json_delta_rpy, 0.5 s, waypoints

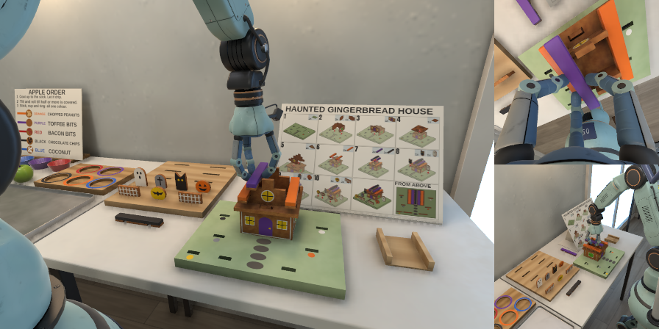R 406 -151 150, 0 -6 -100, -86 -52 3, 27, tips 0 -21 146, 20 12 146, -18 9 145. Base. Camera -130 -293 373, 90 27 -34, 28 -96 -2

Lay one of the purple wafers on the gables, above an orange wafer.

{"arm": {"position": {"x": -0.6, "y": -4.0, "z": -9.4}, "rotation": {"roll": -0.1, "pitch": -0.7, "yaw": -0.7}, "grip": 0.09, "thumb": {"thumb_x": 0.0, "thumb_y": 2.3, "thumb_z": -0.8}, "index": {"index_x": -5.4, "index_y": -3.7, "index_z": -2.1}, "middle": {"middle_x": 3.1, "middle_y": -0.5, "middle_z": -1.0}}}
